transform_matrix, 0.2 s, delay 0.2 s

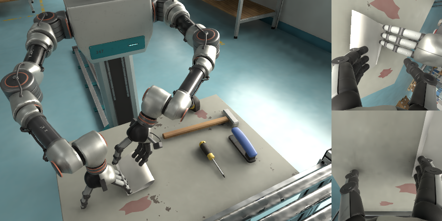R 704 -226 17, 0 -1 -100, -9 100 -1, 126, tips 0 -76 145, 23 75 146, 0 75 147, -23 74 147. L 648 -125 89, 13 -55 -82, 25 -78 57, 81, tips 0 49 145, 23 -49 147, 0 -49 147, -23 -49 147. Base. Camera 1218 -192 762, -72 27 -64, 38 92 -4
right matrix: -0.996 -0.089 0.003 0.704 -0.089 0.996 -0.011 -0.226 -0.002 -0.011 -1.000 0.017; gripper: 0.126; thumb: 0.000 -0.076 0.145; index: 0.023 0.075 0.146; middle: 0.000 0.075 0.147; ring: -0.023 0.074 0.147
left matrix: 0.959 0.253 0.128 0.648 0.281 -0.784 -0.554 -0.125 -0.040 0.567 -0.823 0.089; gripper: 0.081; thumb: 0.000 0.049 0.145; index: 0.023 -0.049 0.147; middle: 0.000 -0.049 0.147; ring: -0.023 -0.049 0.147
base: 0.000 0.000 0.000

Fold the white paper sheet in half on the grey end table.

right matrix: -0.996 -0.090 0.003 0.704 -0.090 0.996 -0.029 -0.227 0.000 -0.029 -1.000 0.013; thumb: 0.000 -0.075 0.145; index: 0.023 0.072 0.147; middle: 0.000 0.072 0.148
left matrix: 0.754 0.636 0.163 0.650 0.644 -0.668 -0.372 -0.099 -0.128 0.386 -0.914 0.095; gripper: 0.104; thumb: 0.000 0.061 0.145; index: 0.023 -0.060 0.147; middle: 0.000 -0.060 0.147; ring: -0.023 -0.059 0.147
